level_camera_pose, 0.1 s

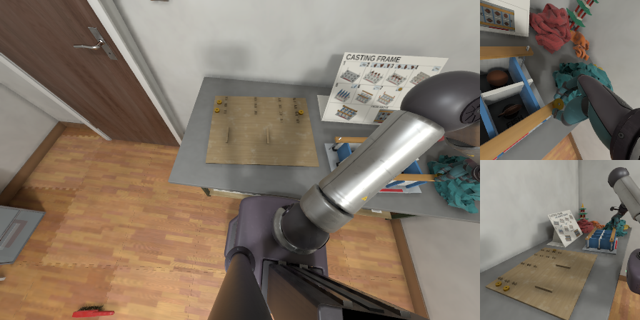R 741 555 209, -1 100 0, 85 1 53, 19, tips 14 30 124, 24 62 126, 7 65 126, -10 41 57, -22 41 52. Base. Camera 671, 0 90 44, 100 0 0
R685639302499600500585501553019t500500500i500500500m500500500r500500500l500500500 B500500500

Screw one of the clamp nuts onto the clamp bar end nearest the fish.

R685638302499600500600501501004t502511497i499492498m499489496r500501499
